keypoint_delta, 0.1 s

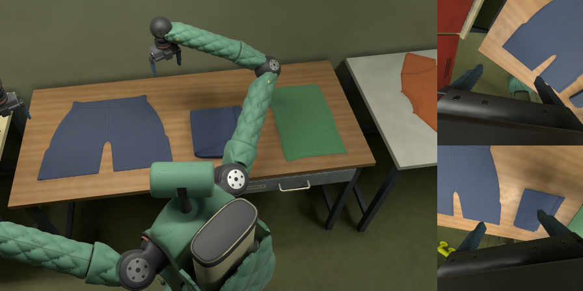R -246 1152 1303, 0 100 0, 83 0 55, 110. L -828 1149 995, -1 100 0, 84 1 55, 110. Base. Camera 1656, -1 80 60, 100 2 0

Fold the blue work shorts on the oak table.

R497501500 L497502500500501501500501501 B498494504
